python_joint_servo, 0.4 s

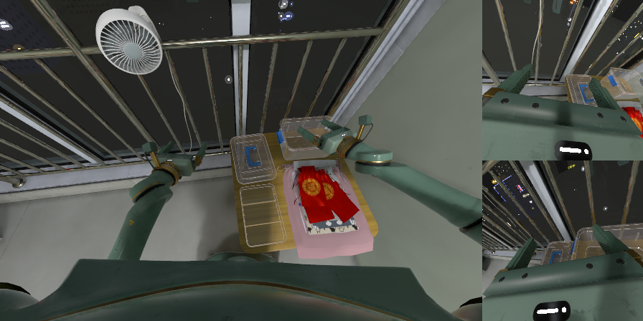R joints 33 60 -46 106 -12 -8 -98, 593 -249 779, 83 49 -27, 47 -87 -16, 110. L joints -3 13 -13 130 4 -49 -145, 504 191 769, 92 -12 -36, -9 -99 9, 110. Torso joints 200. Base. Camera 197 1 1215, 50 1 -87, 2 -100 0
right.servo_j([0.580, 1.042, -0.808, 1.857, -0.205, -0.143, -1.718])
right.gripper.move(0.110)
left.servo_j([-0.054, 0.224, -0.229, 2.268, 0.075, -0.853, -2.528])
left.gripper.move(0.110)
torso.move(0.200)
base.move(0.000, 0.000, 0.000)

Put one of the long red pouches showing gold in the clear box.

right.servo_j([0.793, 1.129, -1.126, 1.998, 0.077, -0.657, -1.529])
left.servo_j([-0.055, 0.225, -0.229, 2.264, 0.074, -0.848, -2.529])
torso.move(0.201)
